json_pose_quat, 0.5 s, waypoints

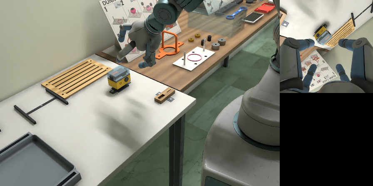R 535 -133 199, 65 -18 -74, 74 -11 67, 93, tips 0 -56 157, 57 0 157, 0 56 158, -57 0 158. Base. Camera 41 560 648, 45 -66 -60, -85 -53 -6
{"arm": {"position": [0.535, -0.133, 0.199], "rotation": [0.296, 0.718, 0.596, 0.204], "gripper": 0.093, "thumb": [0.000, -0.056, 0.157], "index": [0.057, 0.000, 0.157], "middle": [0.000, 0.056, 0.158], "ring": [-0.057, 0.000, 0.158]}, "base": [0.000, 0.000, 0.000]}

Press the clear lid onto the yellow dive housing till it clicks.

{"done": true}
